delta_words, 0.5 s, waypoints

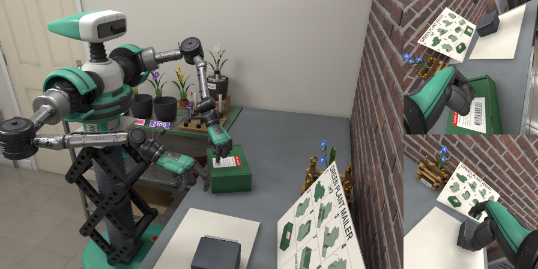R -46 591 823, 31 95 -11, 89 -32 -32, 68, tips 15 5 124, 24 88 126, 6 88 125, -10 40 66, -21 39 59. L 40 681 1123, 3 100 -5, -45 6 89, 0, tips 21 -44 80, 17 -48 125, 6 -43 74, -10 -41 66, -22 -39 60. Base. Camera 1650, -2 45 89, 100 4 0

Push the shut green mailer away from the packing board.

R right 0 open 1t500500500i500500500m500500500r500500500l500500500 L left 26 up 2 near 35 tipaway 16 ccw 7 tipright 15t500499500i500500500m500500500r500500500l500501501 B500500500
